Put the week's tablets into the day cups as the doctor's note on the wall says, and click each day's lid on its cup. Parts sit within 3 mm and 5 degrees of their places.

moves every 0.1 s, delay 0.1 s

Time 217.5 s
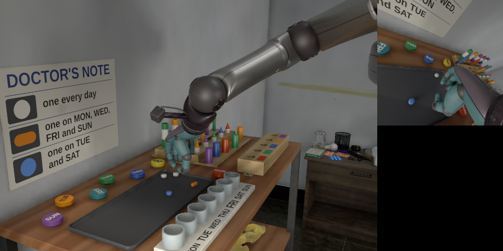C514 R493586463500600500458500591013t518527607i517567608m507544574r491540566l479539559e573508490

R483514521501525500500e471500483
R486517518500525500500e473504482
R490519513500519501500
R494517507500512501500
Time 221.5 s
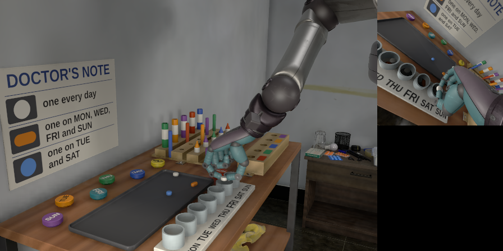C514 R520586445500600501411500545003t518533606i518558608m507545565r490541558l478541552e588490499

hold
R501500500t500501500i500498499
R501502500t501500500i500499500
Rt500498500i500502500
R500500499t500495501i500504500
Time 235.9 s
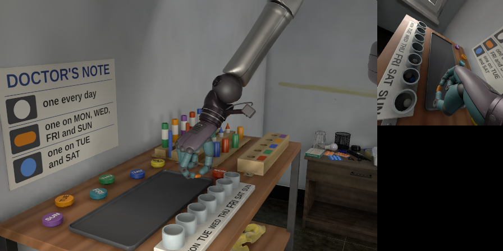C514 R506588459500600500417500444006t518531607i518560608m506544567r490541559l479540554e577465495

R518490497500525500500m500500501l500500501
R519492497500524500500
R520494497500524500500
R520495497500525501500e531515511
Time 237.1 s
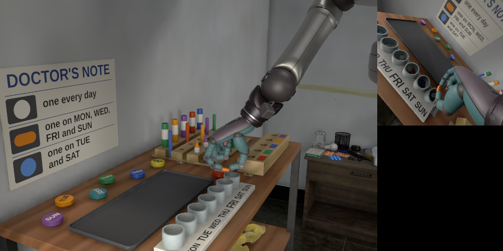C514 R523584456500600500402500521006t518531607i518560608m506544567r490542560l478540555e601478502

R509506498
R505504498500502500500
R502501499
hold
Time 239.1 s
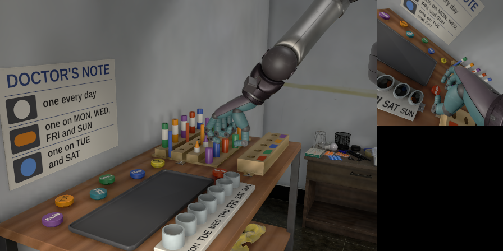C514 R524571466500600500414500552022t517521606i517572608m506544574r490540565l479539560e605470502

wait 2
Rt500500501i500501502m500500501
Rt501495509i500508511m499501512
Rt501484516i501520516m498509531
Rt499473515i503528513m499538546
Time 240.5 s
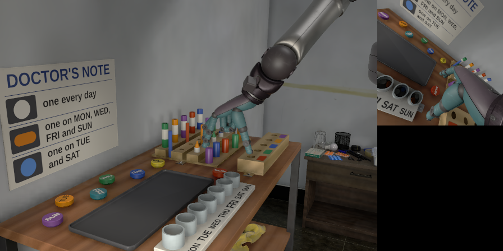C514 R524571466500600500414500552096t515489623i523604625m506605626r490540565l479539560e605470502

R497511512500497500500t500513501i500489500m500488500
R495519520500493500500t500511500i500489500m500488500e505505501
R494525524500490500500t500512500i500488500m500488500e505508501
R495529523500489500500t500501500i500500499m501500500e504513501
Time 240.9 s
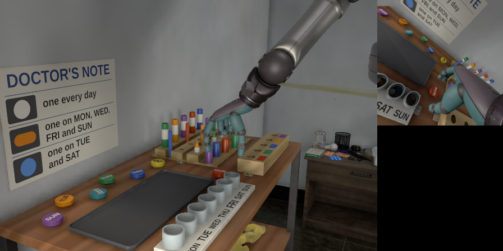C514 R522575470500600500412500548066t515506625i524586626m506588625r490540565l479539560e606471502

R496527518500491500500t500506500i500498500m500498500r500500499l500500499
R498522511t500503500i500497500m500495500r500500501l501500500
R499515505m500495500l501500500
Ri500499500m500499500
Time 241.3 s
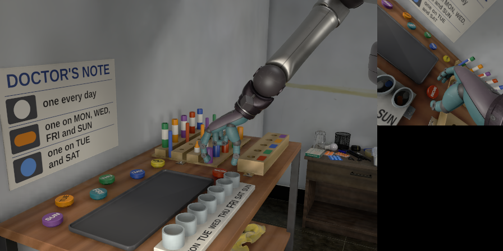C514 R521584476500600500408500540055t515511625i524581625m506582626r490540566l479539559e606476502

Rt500506499i500497500m500498499r500500499l500500499
Rt500502500i500499500m500498500r499500500l499500500
Rt500503500i500497500m500497500r500500499
Rt500499500i500501500m500499500r500500501l500500501
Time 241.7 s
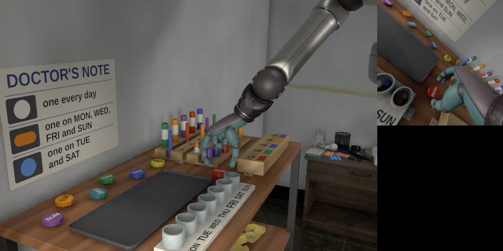C514 R521585476500600500408500540050t515515624i524579625m506580625r490540566l478539559e606476502

Ri500501500
Rm500501500
hold
R500499498
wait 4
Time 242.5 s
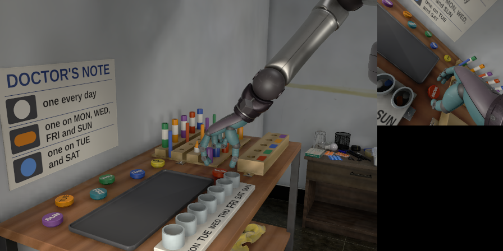C514 R521585476500600500408500540051t515514624i524580625m506580625r490540567l479539560e606477502

R501508500
R501515500
R501517499
R501513500e503517500
R500507499e503512500
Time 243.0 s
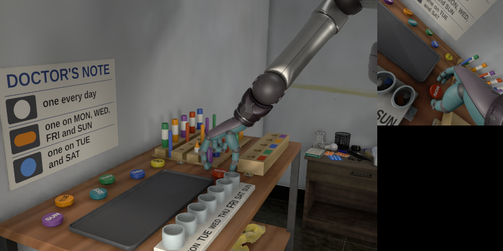C514 R521589476500600500408500540051t515514624i524580625m506580625r490540567l479539560e606481502

Re503507500
hold
R501500499
hold
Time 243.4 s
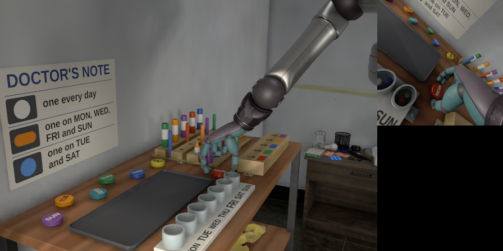C514 R521590476500600500408500540051t515514624i524580625m506580625r490540567l479539560e606483502

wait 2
Rt500505500i500495500m500495500
hold
Rt500505500i500495500m500495500
Rt500504500i500495500m500495500
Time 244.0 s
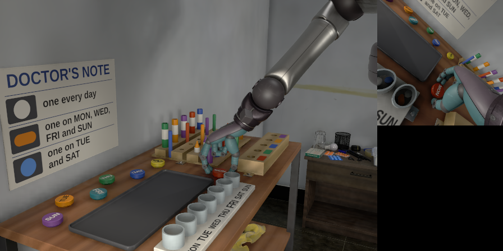C514 R521590476500600500408500540044t515517624i524576625m506576625r490540567l479539560e607483502

Rt500504500i500495500m500495500
Ri500495500m500495500
Rt499500500i500495500m500495500
Rt500499500i500495500m500501500
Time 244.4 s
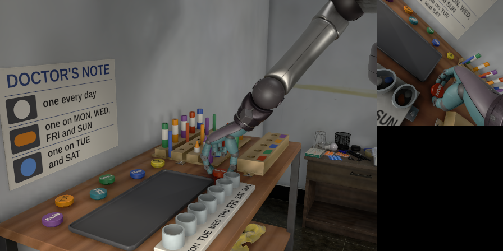C514 R521590476500600500408500540035t515521624i524571625m506571625r490540567l479539560e607483502

Rt501517497i499494499m500494498r500501498l500500499
Rt503534489i498487496m499486494r500500497l501500497
R500498500500499500500t504536488i498485495m499484494r500500497
R500492499t503530490i498486495m500485494r500500497l501501497
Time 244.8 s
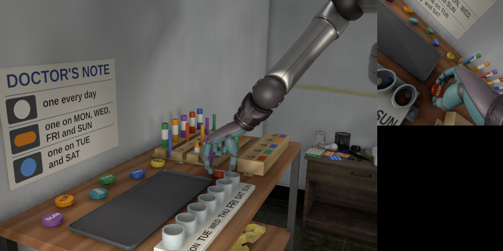C514 R521590476500600500408500540031t515523624i524568626m506570625r490540565l479539559e606483502

R499484496t503531490i498484495m500483494r500500497l501500497
R496474484500497501500r500500497l500500498
R492468471500496501500r500500497l500500498
R487471454500494500500e474486497
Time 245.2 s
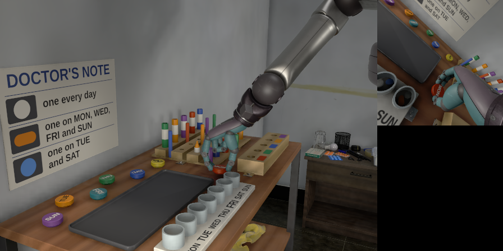C514 R520587475500600500408500538031t515523624i524568625m506570625r491540561l479539555e606479502

R482479441500494500500r500501497l500501498e463499496
R480488433500493500500e454512493
R479494429500493500500e447518492
R479497428500493500500r499501499l500501498e445522487
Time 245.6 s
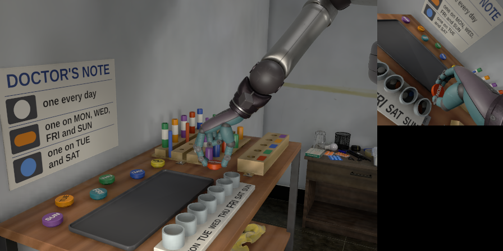C514 R514579456500600500405500531031t515523624i524568625m506570625r491541558l479540553e591478501

R479497428500493500500e443522483
R479498429500493500500e441521478
R478497429500493500500r500501499l500501500e441522473
R479498429500493500500e441519469
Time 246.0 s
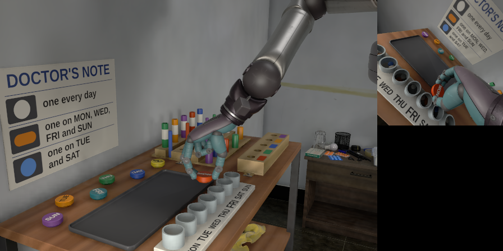C514 R507578436500600500403500525031t515523624i524568625m506570625r490542557l478541551e577483497

R479498428500493500500e442519464
R479498429500493501500e444517460
R480499431500493501500e449518458
R481500438500493501500e456515459
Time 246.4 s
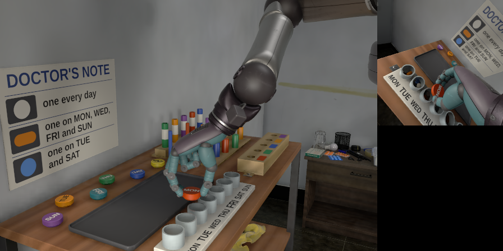C514 R500578413500600500401500517030t515523624i524568625m506570625r490542556l478542551e558489486

R485502447500495500500e464513463
R489504461500496500500e474511470
R493505474
R497504486
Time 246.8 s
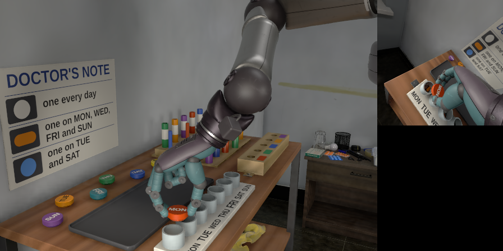C514 R494579394500600500401500510030t515523624i524568625m506570625r490542556l478542551e544495472

hold
hold
R501500500
hold
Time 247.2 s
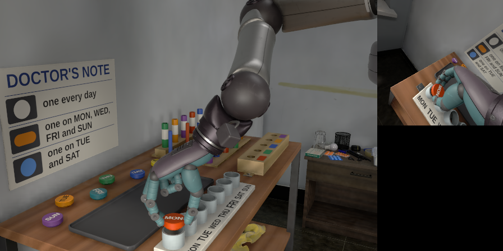C514 R493580391500600500400500510030t515523624i524568625m506570625r490542556l478542551e543495471

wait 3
R501499501
hold
hold
R500502501
R500505500
R500507500
R500508499
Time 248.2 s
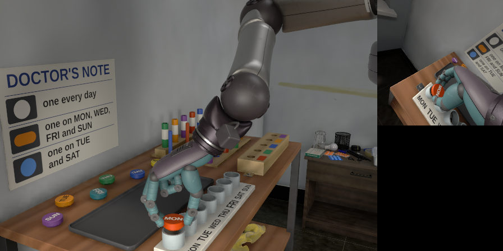C514 R493580392500600500400500510030t515523624i524568625m506570625r490542556l478542551e543496471

R500509500
R501512500
R501514501
R501518501t504536486i497483494m500482493r500501499e501513497
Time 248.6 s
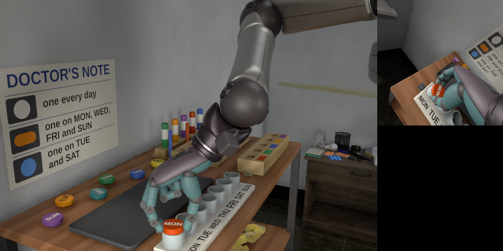C514 R492582391500600500400500509030t515523624i524567625m506569625r490542556l478542551e543497470

R501519501t504540484i497481494m500481493
R502517501t505544481i497480493m499479492
Rm499480493
hold
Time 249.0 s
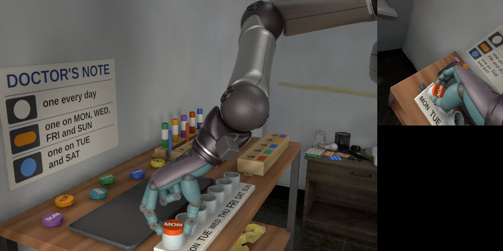C514 R492584391499600500400499509029t516522624i523566624m505568623r490543556l478542551e543498470

hold
R502508502
R502502502
R502498502
R502496502
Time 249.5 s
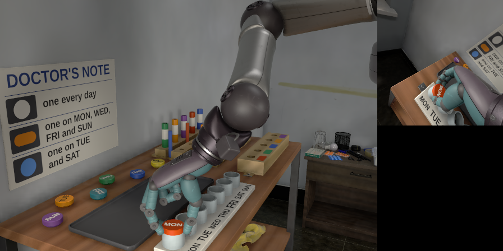C514 R492583391499600500400499509029t516523624i523566624m505568624r490543556l478542551e543497470

R502496502
hold
hold
hold
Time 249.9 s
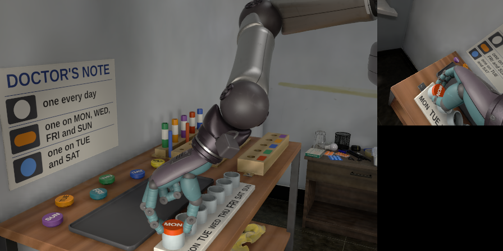C514 R492583391499600500400499509029t516523624i523567625m505568624r490543556l478542551e542497470

R501498502t501524493i499489497m500489496
R501499502t499500500i500499500m500499500
R501500502t500498500i500502500m500502500
R501499502t500497500i499504500m500504500
R500493502500499499500t500490499i500511500m500510500r500499502l500499501e502497503
R496485504500497500500t499489499i500514500m501513500r500496503l501498505e503489507
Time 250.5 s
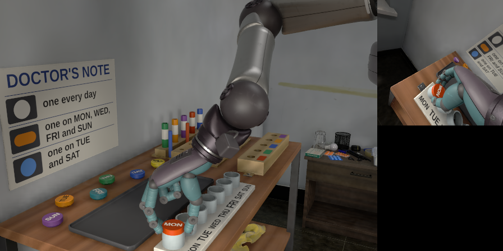C514 R492583391500600500400500509036t517520625i524570625m505571625r490543556l478542551e542497470

R485479511500491500500t499494499i500509500m501506500r500499505l500499503e506479512
R472478521500485500500t499500500i500502500r500499503l501498503e509467517
R458484531500480500500t499503500r500500506l501498503e510466516
R448492538500478500500e507466511
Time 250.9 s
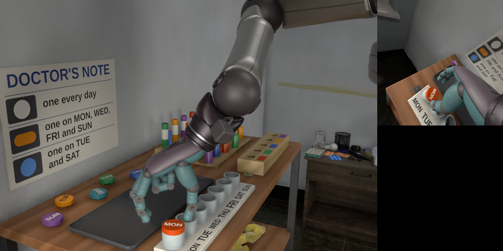C514 R488578394500600500400500502055t516511624i523581625m506581625r490541560l478540555e544491473

R443500541499480500500r500500504e502470505
R440504543499483500500l500500502
R440505543499487501500e488479487
R439504543
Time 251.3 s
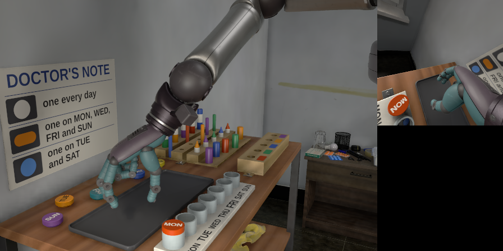C514 R471577407501600500402501479052t515513624i524581625m506580625r490540565l479538558e545481475

R439504543l500501501
R439506543500501501500e485514482
R439507542500506501500
R443512540500509501500
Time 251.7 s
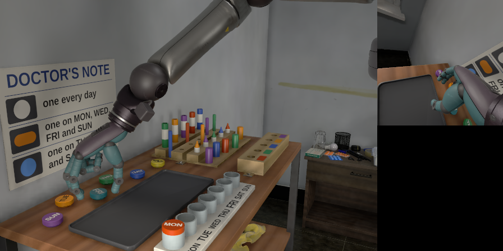C514 R452579421501600500404501473052t515513624i524580625m506580625r490540566l479539560e540477469

R453519534500510501500
R464525527500510501500
R478526517500508501500
R489522510
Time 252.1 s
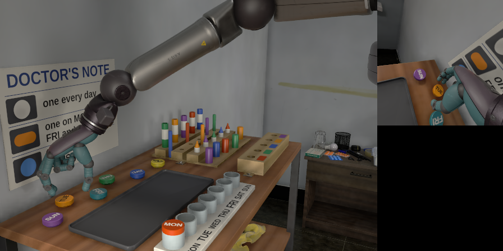C514 R435584433500600500402500483052t515513624i524580625m506580625r490540566l478539560e536490463

R497515504
hold
hold
hold
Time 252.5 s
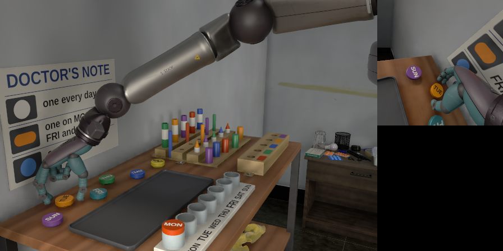C514 R432590435500600500401500487052t515513624i524580625m506580625r490540566l478539560e535497460

hold
hold
hold
R501498499
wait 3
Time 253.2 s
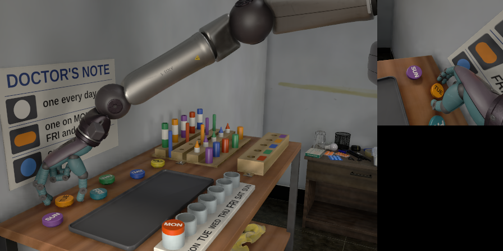C514 R432590435500600500401499487052t515513624i524580625m506580625r490540566l478539560e535497460

Rt500505500i500495500m501496500
hold
Ri500495500m500496500
Rt500503500i500495500m500496500
Rt500503500m500496500
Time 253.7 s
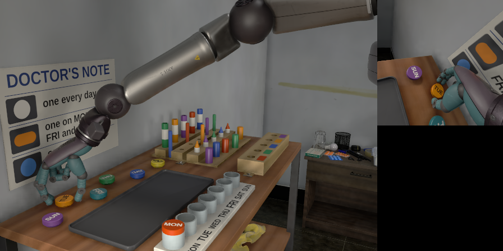C514 R432590435500600500401500487042t515518624i524575625m506576625r490540566l478539560e535497460

Rt500503500i500496500m500496500
Rt500503500i500496500m500496500
Rt500503500i500496500m500496500
Rt500499500i500498500m500496500
Rt501508499i500497499l500500499
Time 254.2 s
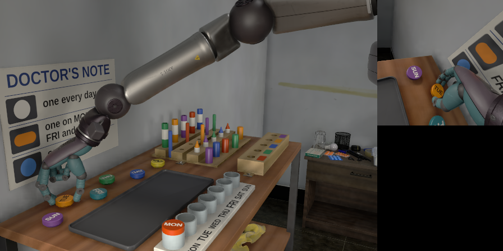C514 R432590435500600500401499487034t515520624i524569625m506570625r490540566l478539560e535497460

Rt502526493i499489497m499491496r500500498l500500498
Rt504541485i498482494m499484493r500500497l501500497
R502498499t504542482i497480493m499481491r500500497
R504493499t505542482i497477492m500479491r500500497l501501497
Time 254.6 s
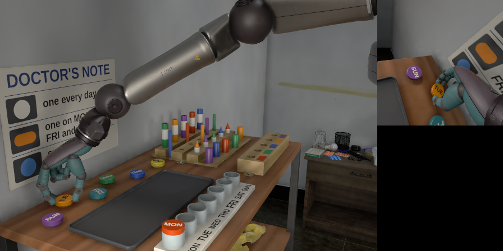C514 R432590435500600500401500487030t515524624i524569625m506569625r490540563l479539557e535497460

R507487497500501500500r500500497
R518481492500502500500r500500497l500500498
R532479485500504500500r500500497l500500498
R547481479500505500500
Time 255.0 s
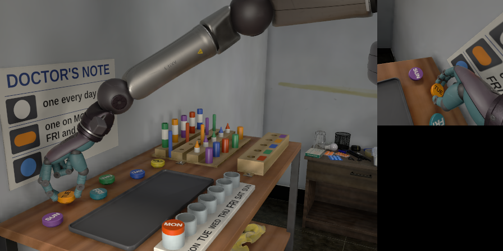C514 R436586433499600500401499489030t515524624i525568625m507569625r491540559l479540554e535488462

R558486475500506499500r500501498l500501498e508451513
R564490472500506499500e514470519
R565492471499507499500e519488525
R564492470499507500500r499501499l500501499e520499526
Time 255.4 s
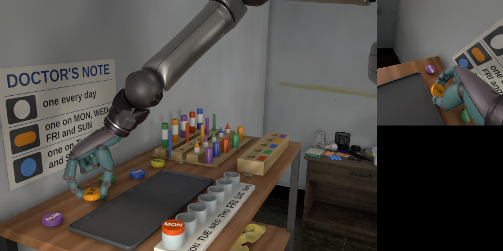C514 R452582425500600501400500494030t515524624i525568625m507569625r491541558l479541552e537476466

R563491470499506500500e518502522
R564491469500506500500e515506518
R564492470500506500500t506542481r500501499l500500499e512506514
R563492470500506500500e508508509
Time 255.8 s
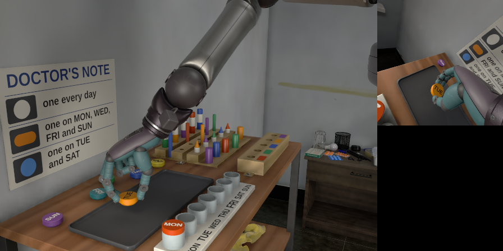C514 R475579414500600500400500502030t515524624i525568625m507569625r490542557l478542551e545477475

R560494472500506500500e505509506
R554496474500505500500e501511501
R546498479500504500500e499511500
R534502484500503500500e499511500
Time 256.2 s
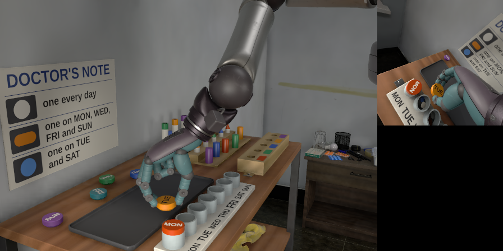C514 R491578406499600500400499508030t515524624i525568625m507569625r490542556l478542551e546479476

R523504489
R513504494
hold
R503501499500500499500
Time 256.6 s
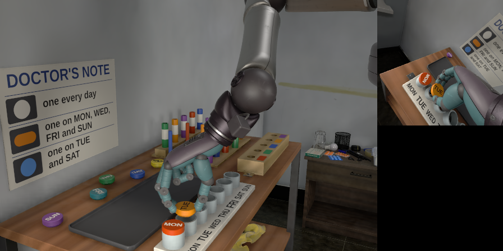C514 R498579402499600500400499510030t515524624i525568625m507569625r490542556l478542551e546482476

R501500500
hold
hold
hold
